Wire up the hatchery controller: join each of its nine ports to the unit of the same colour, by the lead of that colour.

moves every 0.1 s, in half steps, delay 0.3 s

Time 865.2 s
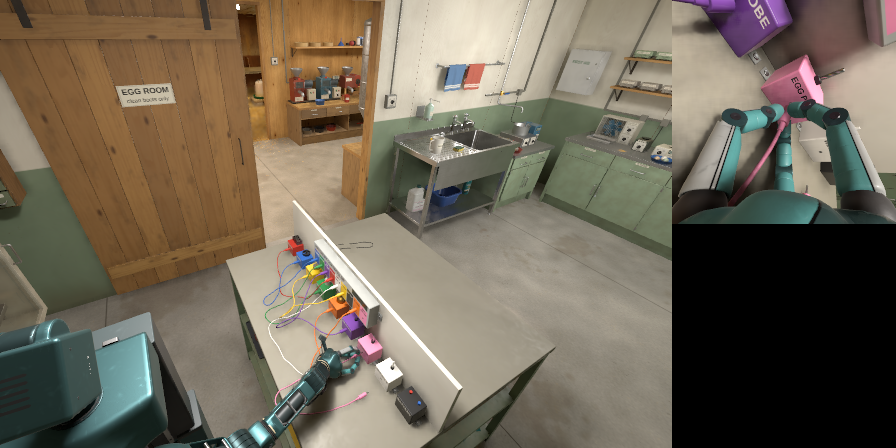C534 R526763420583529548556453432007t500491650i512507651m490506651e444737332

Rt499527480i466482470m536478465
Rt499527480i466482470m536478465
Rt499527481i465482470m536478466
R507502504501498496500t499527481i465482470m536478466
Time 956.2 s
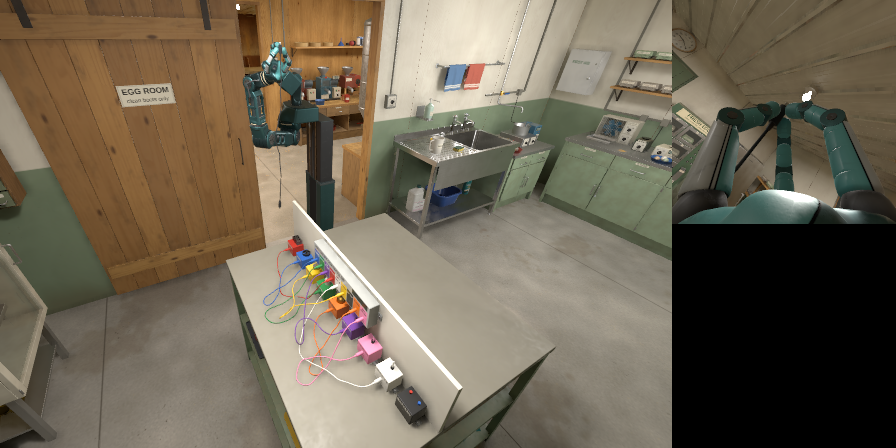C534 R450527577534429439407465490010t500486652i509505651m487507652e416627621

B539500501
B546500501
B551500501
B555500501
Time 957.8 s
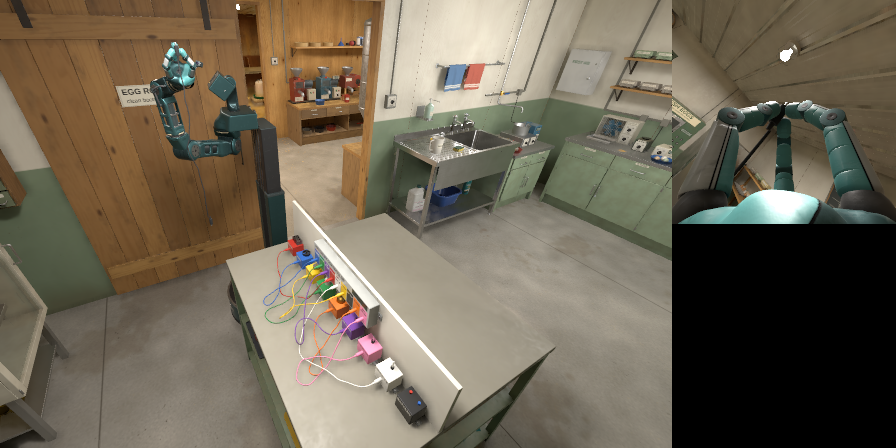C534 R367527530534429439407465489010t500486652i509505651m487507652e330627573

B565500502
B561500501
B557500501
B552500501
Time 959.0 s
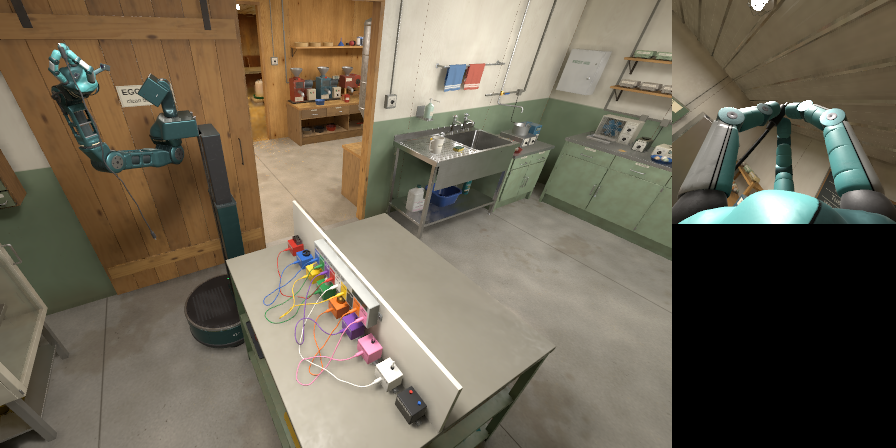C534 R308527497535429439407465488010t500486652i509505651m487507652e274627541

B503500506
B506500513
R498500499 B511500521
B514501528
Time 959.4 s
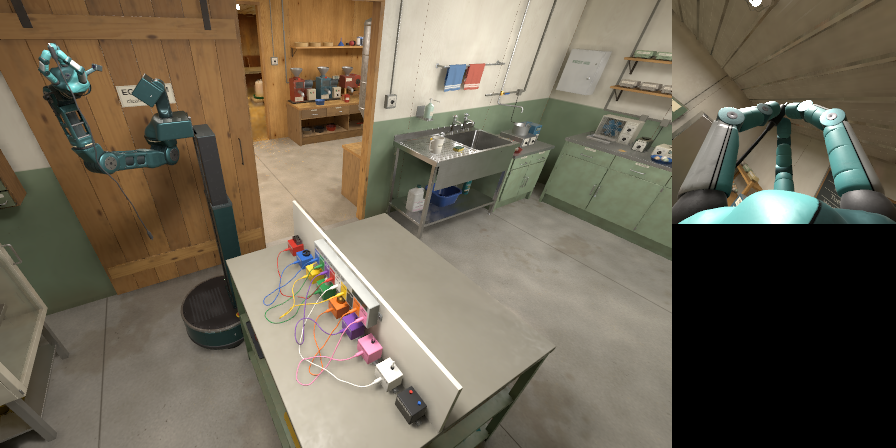C534 R306527496535429439407465488010t500486652i509505651m487507652e273627540

B518501535
B521501540
R503500500 B525501546
B527501553
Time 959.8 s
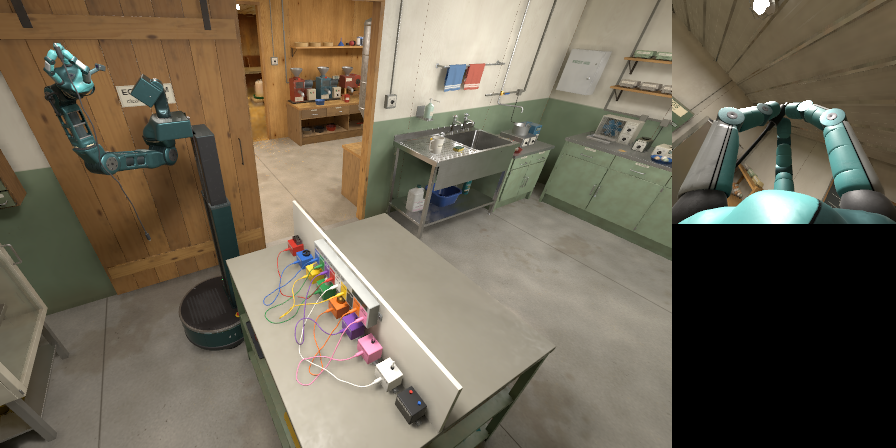C534 R311527494539429442408465482010t500486652i509505651m487507652e275627534

R501500498 B530502559
B533502563
B535502567
B537503571
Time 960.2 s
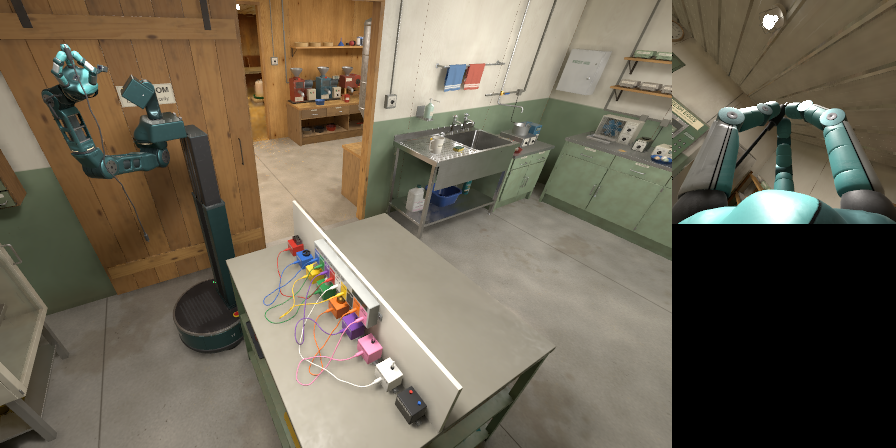C534 R322527489547429448412465469010t500486652i509505651m487507652e281627524

B539503576
R504500501 B541503578
R503500500 B542503580
B543504584
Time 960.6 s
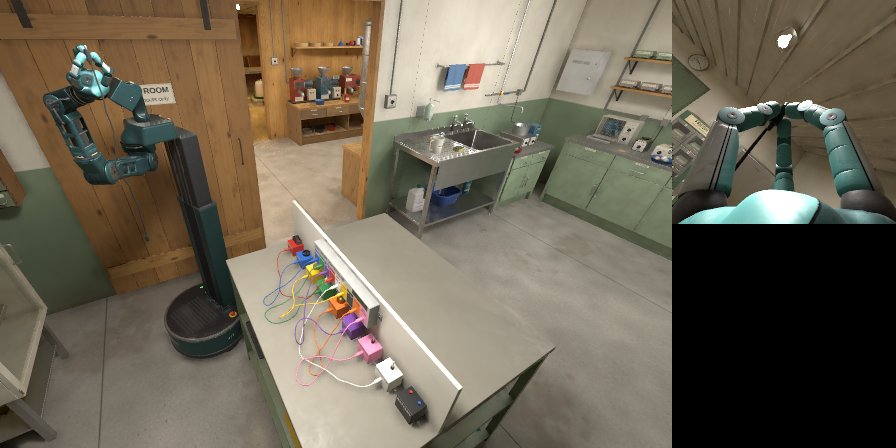C534 R339527486557429459420465451010t500486652i509505651m487507652e291627511

B544504585
B545504585
B545504585
B544504585
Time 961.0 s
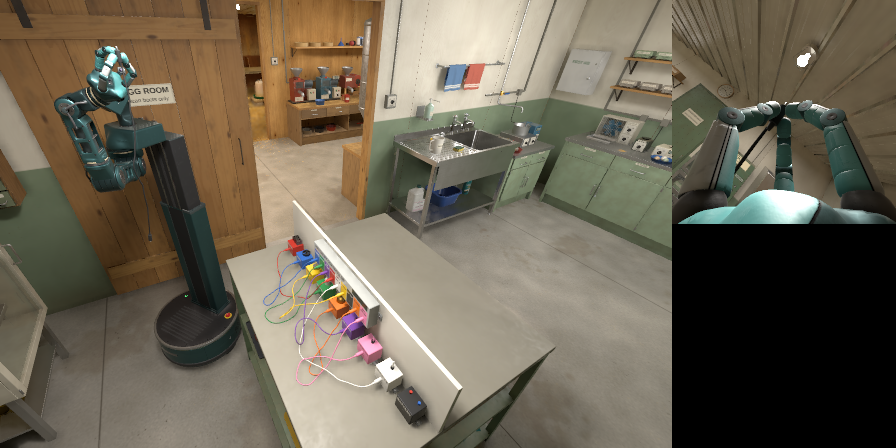C534 R358527487565429474434465433010t500486652i509505651m487507652e307627499

B543504584
B543504582
B542504580
B541504577
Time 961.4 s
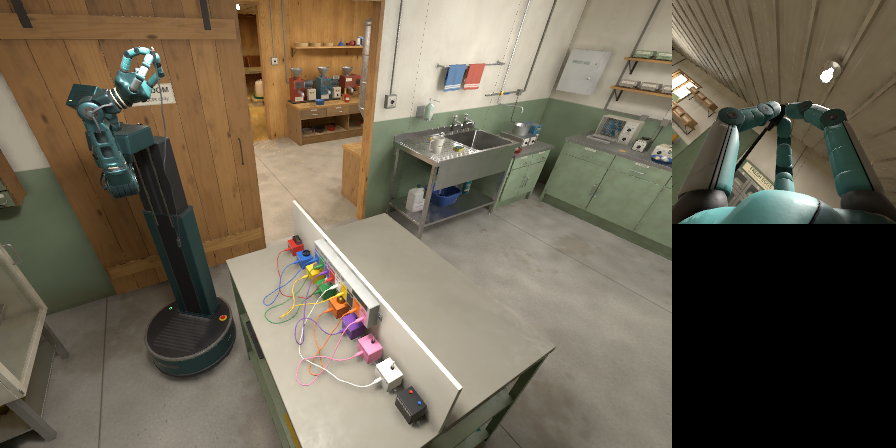C534 R378527492569429491453465419010t500486652i509505651m487507652e325627491

B539504574
B537503570
B535503566
B532503562
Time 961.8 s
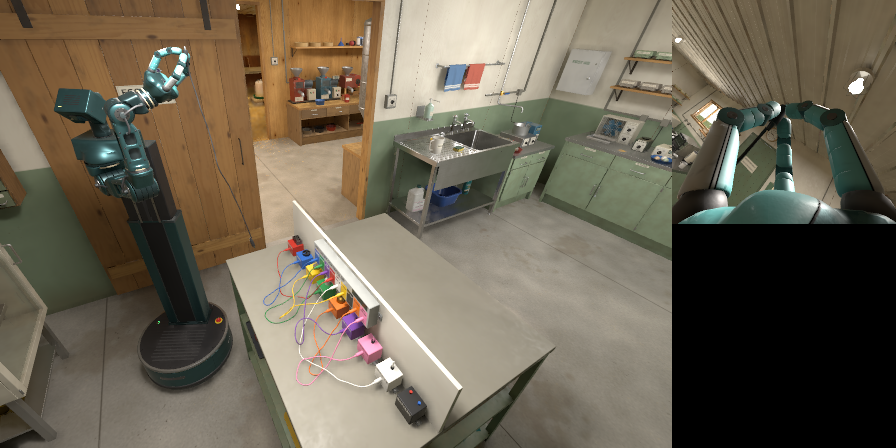C534 R395527502570429508474465410010t500486652i509505651m487507652e343627488

B530503557
R499500502t500502499m504497498 B527502549
B524502542
B520502537
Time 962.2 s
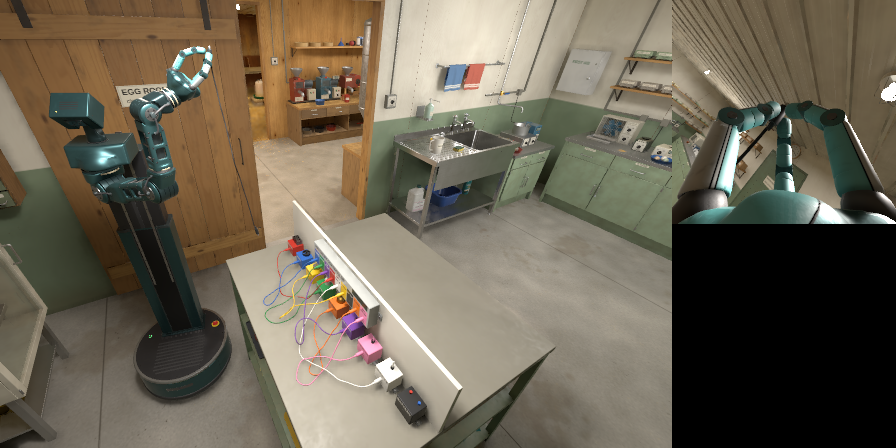C534 R407527513567429522493465407010t500486652i509505651m487507652e359627489

B517502532
R497498503 B514501525
B511501518
B507501512
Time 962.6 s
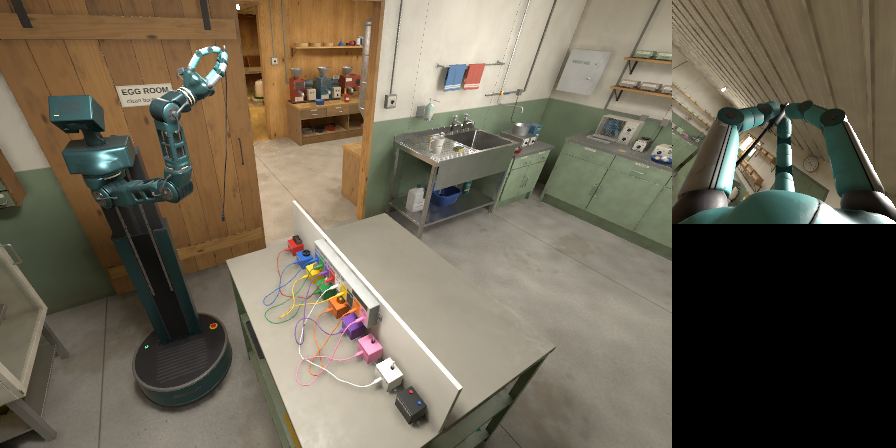C534 R414527521563429530505465406010t500485652i509505651m487507652e368627491

R497500497 B503501507
hold
hold
hold
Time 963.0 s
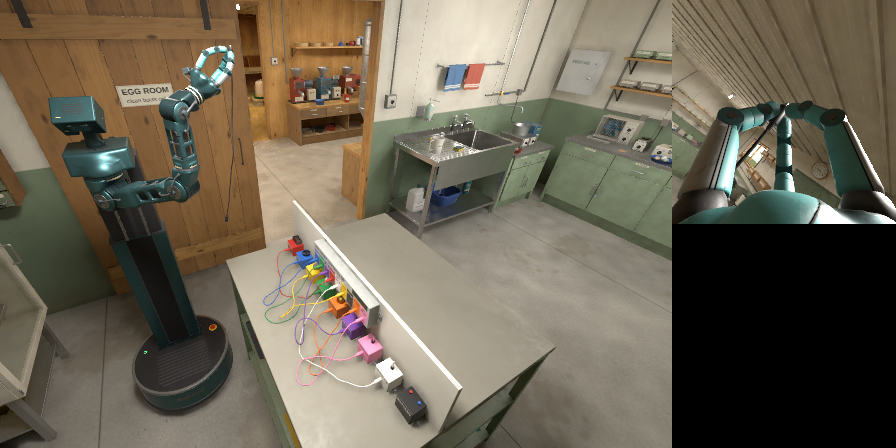C534 R416527523562429533510465407010t500485652i509505651m487507652e371627491

hold
hold
hold
hold
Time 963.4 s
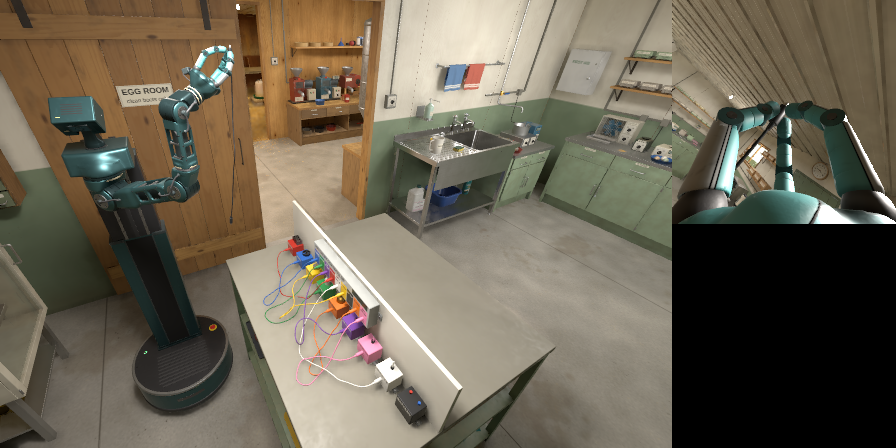C534 R416527524562429533510465407010t500485652i509505651m487507652e371627491

hold
B500500500
hold
hold
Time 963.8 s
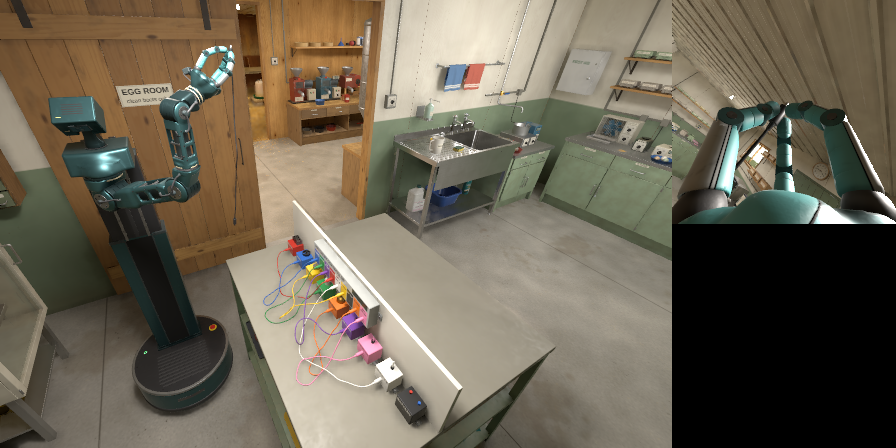C534 R416527524561429534510465407010t500485652i509505651m487507652e371627491

hold
B501500500
B505500500
B511500499
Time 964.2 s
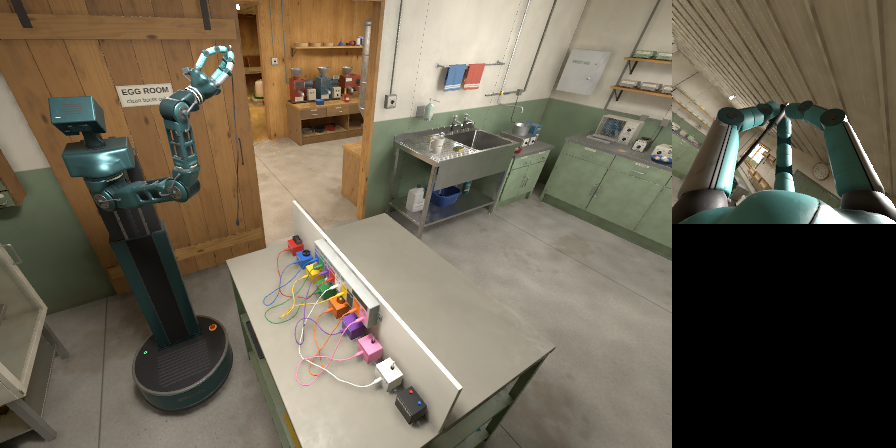C534 R416527524561429534510465407010t500485652i509505651m487507652e371627491

B517500498
B522500495
B528500494
B533499493
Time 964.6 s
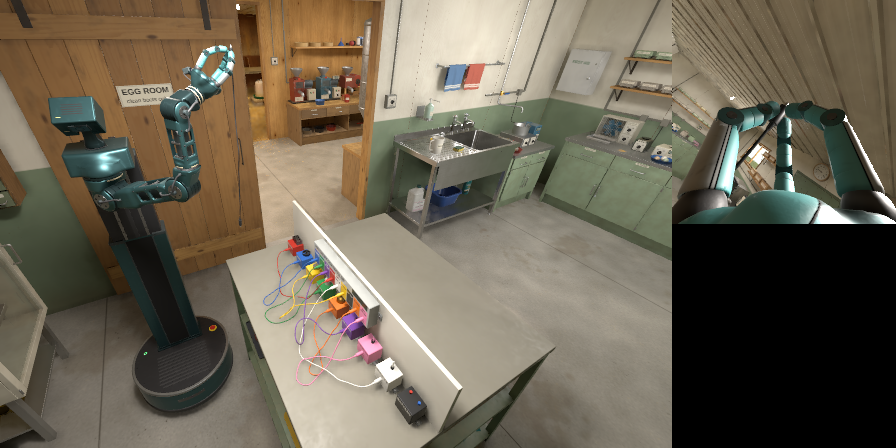C534 R417527524561429534511465407010t500485652i509505651m487507652e373627489

B538499493
B542499494
B547499495
B552499495
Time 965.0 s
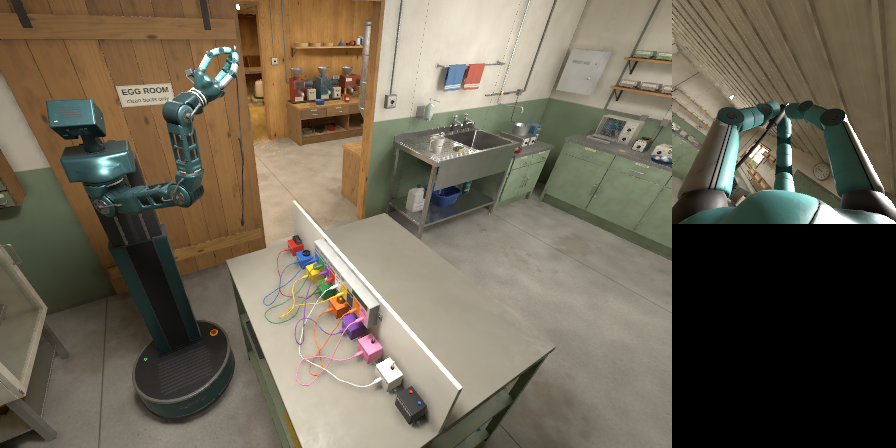C534 R423527512561429534511465407010t500485652i509505651m487507652e380627477

B556499496
Rt500503499m503497498 B559498497
Rm503497498 B562498497
Rm503497498 B565498499
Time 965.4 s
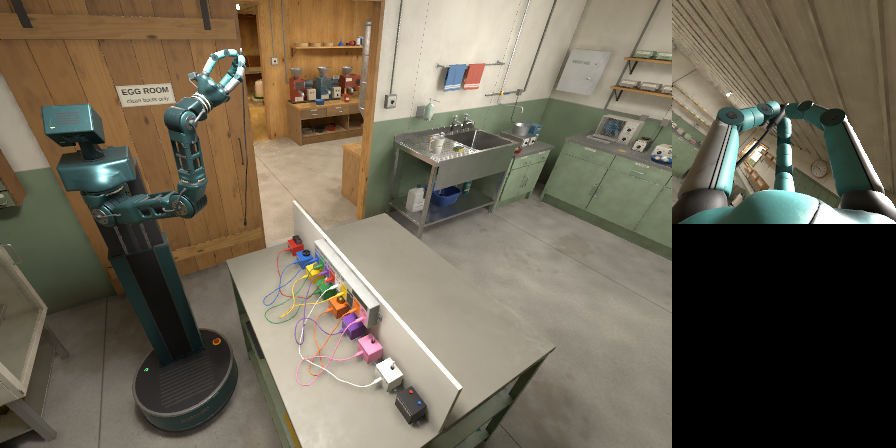C534 R433527494561429534511465407010t500485652i509505651m487507652e390627457

Rm503497498 B568499502
Rm503497498 B571499502
Rm503497498 B573499502
Rm503497498 B574499501
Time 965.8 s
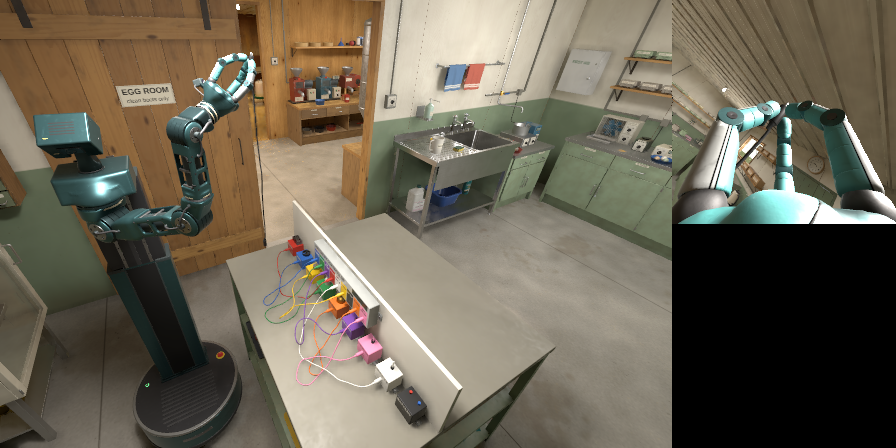C534 R446527469562429533510465407010t500485652i509505651m487507652e403627433

Rm503497499 B575499502
Rm503497499 B576499502
Rm503497498 B577500503
Rm503496498 B577500503
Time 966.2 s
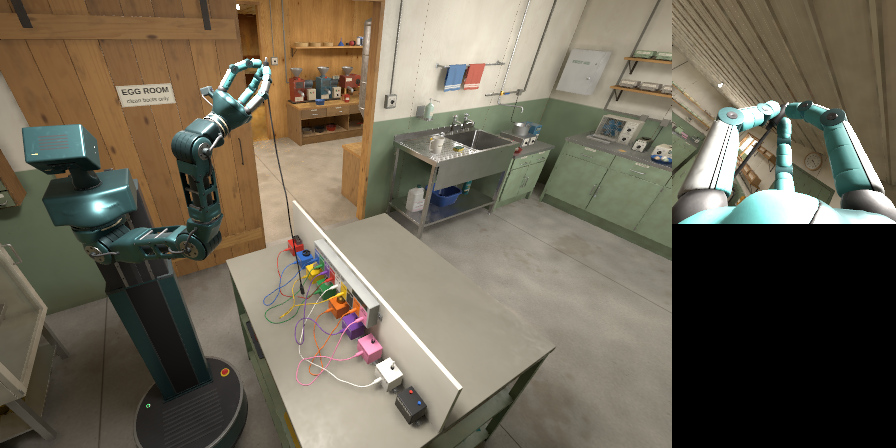C534 R461527441562429533510465407010t500485652i509505651m487507652e417627405

Rm503497498 B576500501
Rm503497498 B574499500
Rm503497498 B573500500
Rm503497498 B572500501
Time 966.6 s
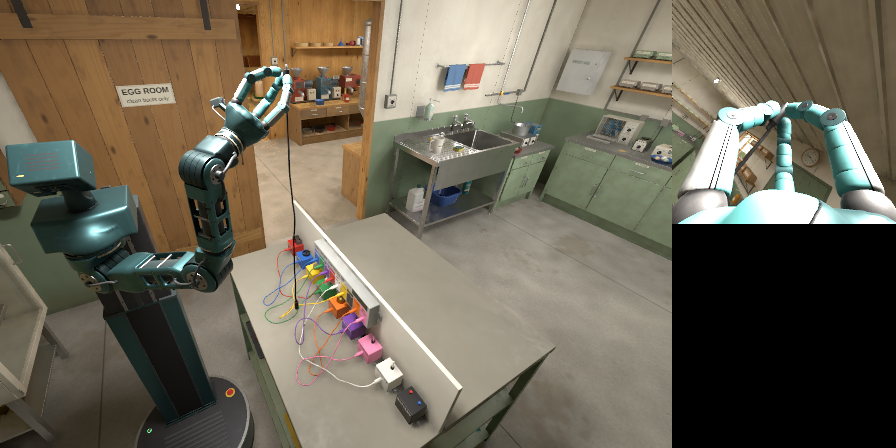C534 R476527413561429534510465407010t500485652i509505651m488507652e433627377

Rm502497499 B570500501
Rm502497499 B567500500
Rm502497499 B564500501
Rt500503498m503496498 B561500500
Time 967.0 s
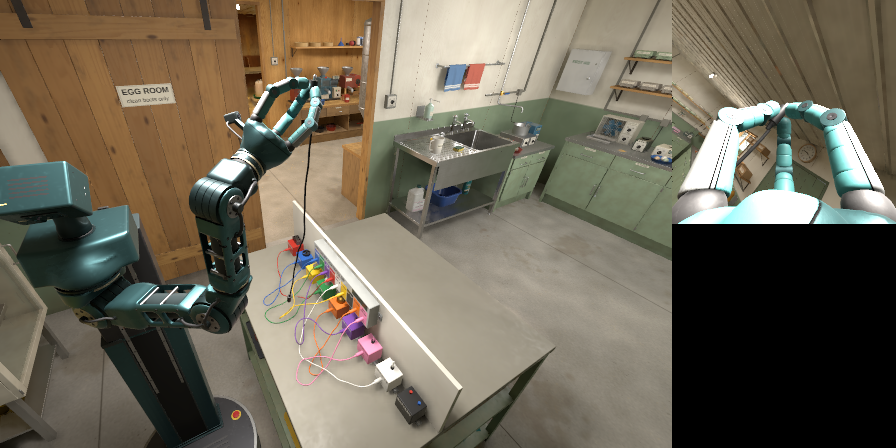C534 R491527385561429534510465407010t500485652i509505651m487507652e448627349

Rm503496498 B558500500
Rm503496498 B554500500
Rm503496498 B549500500
Rm503496498 B545500500
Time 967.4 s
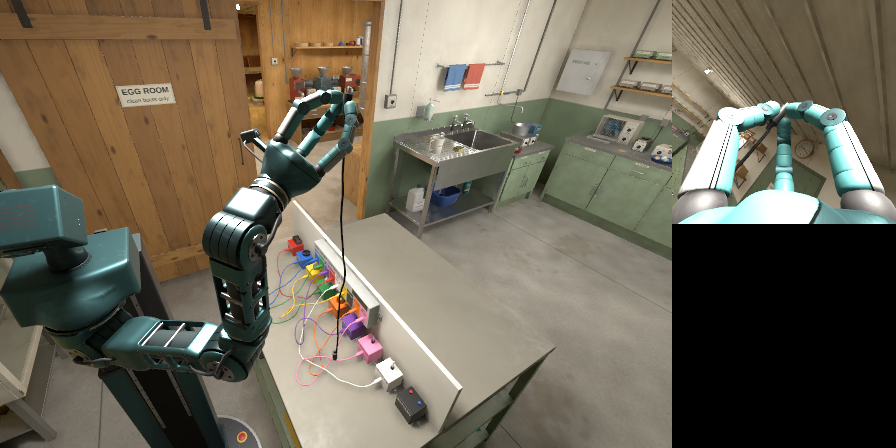C534 R504527362562429534510465407010t500486652i509505651m487507652e460627326

Rm503496498 B540500500
Rm502496498 B535500500
Rm502496498 B530500500
Rm502496499 B526500500
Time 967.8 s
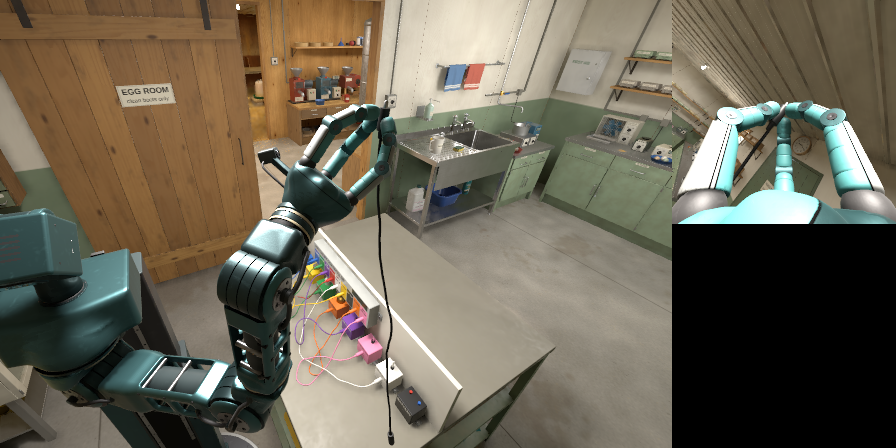C534 R514527343561429534510465407010t500486652i509505651m487507652e469627309

Rm502496499 B520500500
Rm503496499 B514500500
Rm503496498 B508500500
Rm503496498
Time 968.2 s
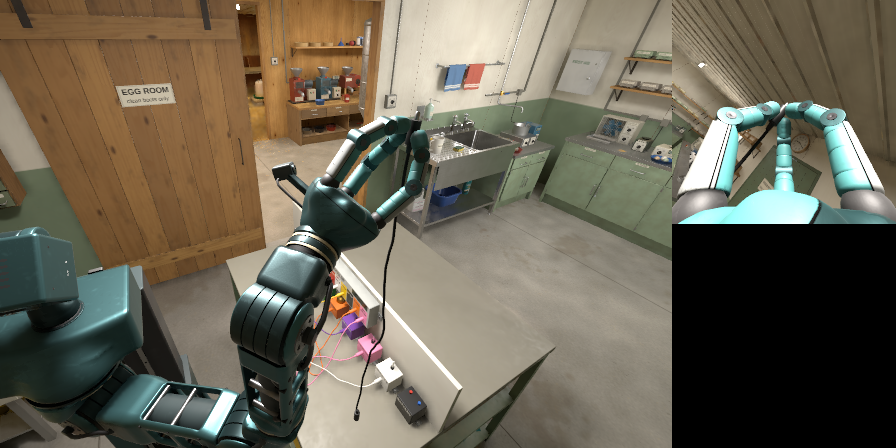C534 R520527333561429534510465407010t500486652i509505651m487507652e475627299

Rm503496498
Rm502496498
Rm502496498
Rm502496498
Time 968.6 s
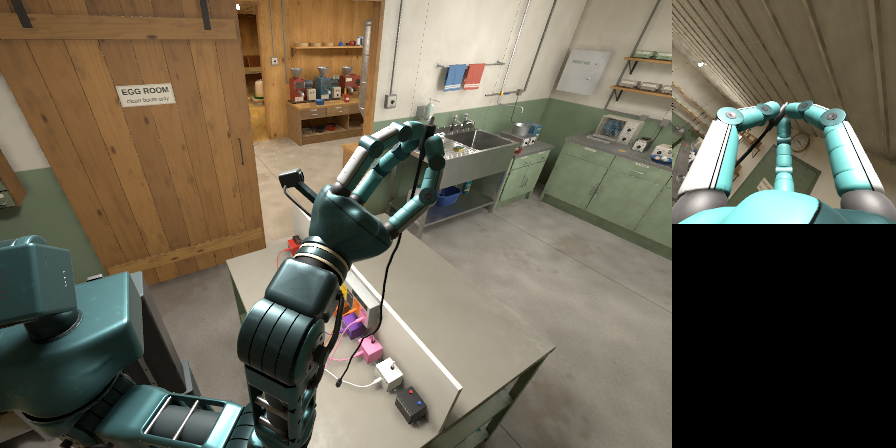C534 R521527330561429534511465407010t500486652i509505651m487507652e476627298

Rm503496498
Rm503496498
Rm503496499
Rm503496499
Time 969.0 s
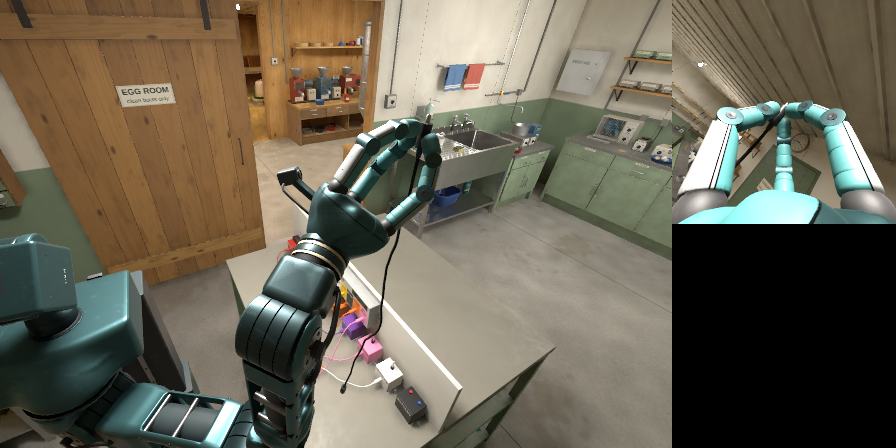C534 R521527331561429534510465407010t500486652i509505651m487507652e476627298

Rm503496498
Rm503496498
Rm503496498
Rm502496498
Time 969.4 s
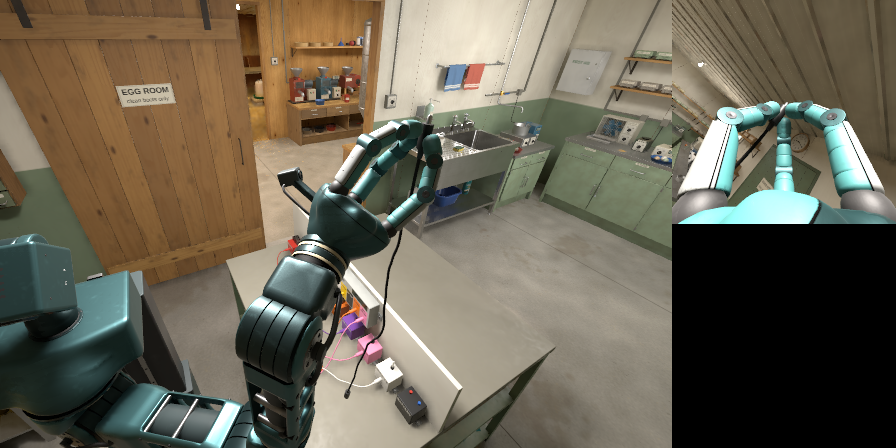C534 R521527331561429534510465407010t500486652i509505651m487507653e476627298

Rm502496498
Rm502496498
R500510500m502496498e500510500
R500526500m503496498e500526500
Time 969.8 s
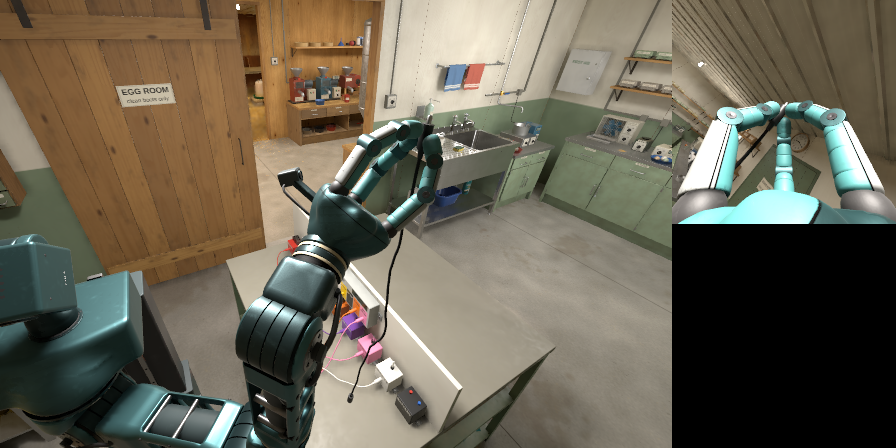C534 R521527331561429534510465407010t500486652i509505651m487507652e476627298

R500542500m503496498e500542500
R500550500m502496499e501550498
R500550500m502496499e501552498
R498546499m503496498e501548498
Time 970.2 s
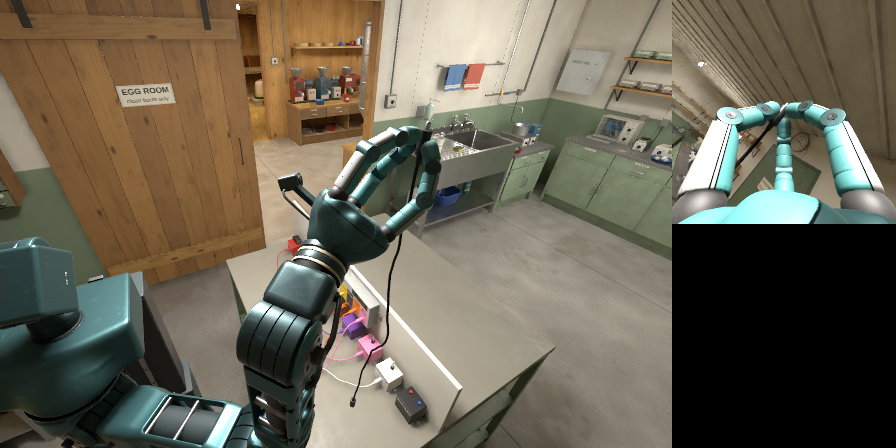C534 R521531331561429534510465407010t500486652i509505651m487507652e476632298

R497540500m503496498e500540500
R498530499m503496498e497530500
R500514500m503496498
Rm503496498
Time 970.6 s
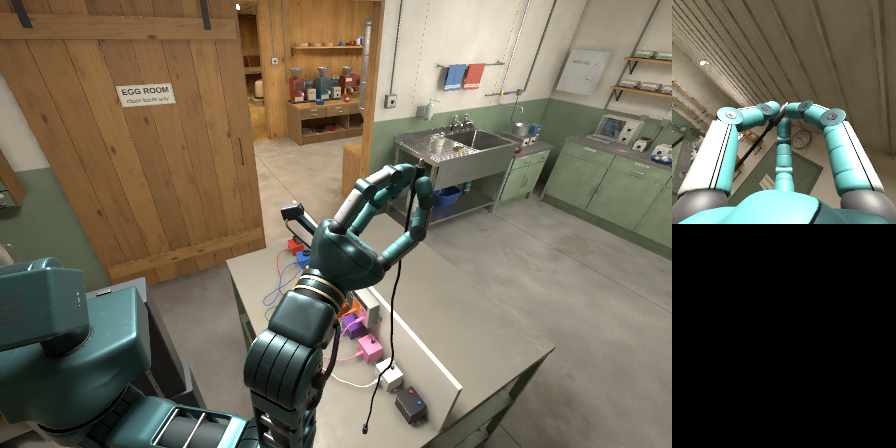C534 R521541331561429534510465407010t500486652i509505651m487507652e476642297

Rm503496498
Rm502496498
Rm502496498
Rm502496498
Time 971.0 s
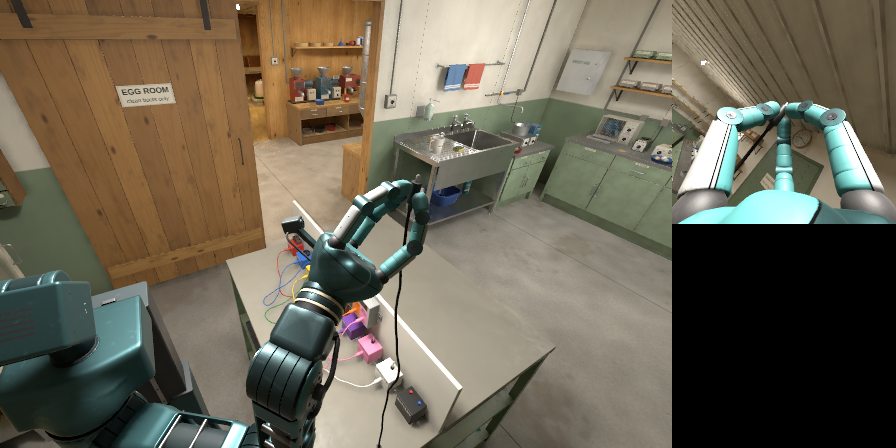C534 R521544331561429534510465407010t500486652i509505651m487507652e476644298

Rm503496499
Rm503496499
Rm503496499
Rm503496498
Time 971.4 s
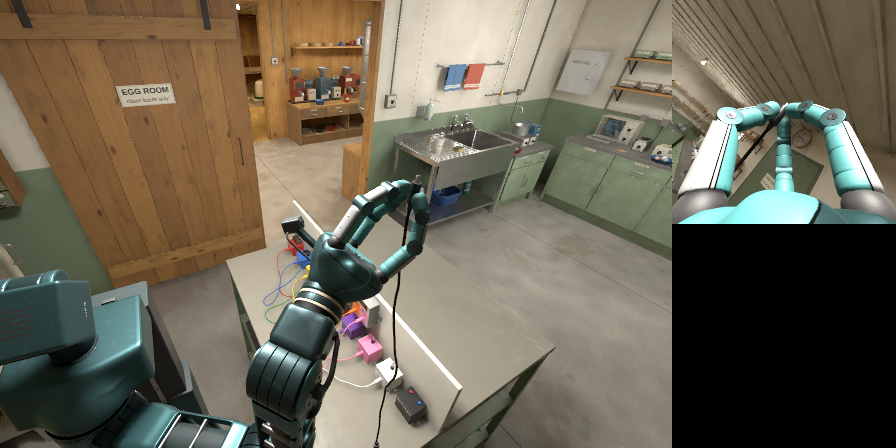C534 R521544331561429534510465407010t500486652i509505651m487507652e476644298

R503506508499496502500m503496498
R512516526497488503500m503496498
R524528546496480505500m502496498
R535538564495472506500m502496498
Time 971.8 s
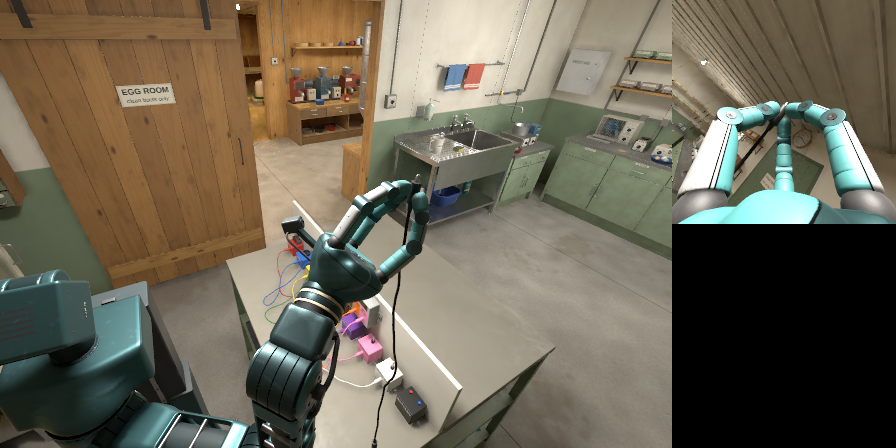C534 R521544331561429534511465407010t500486652i509505651m487507652e476644298

R540546573494466508500m502496498
R542550578491464508500m503496498
R540550576491464508500m503496498
R536548572494466508500m503496498
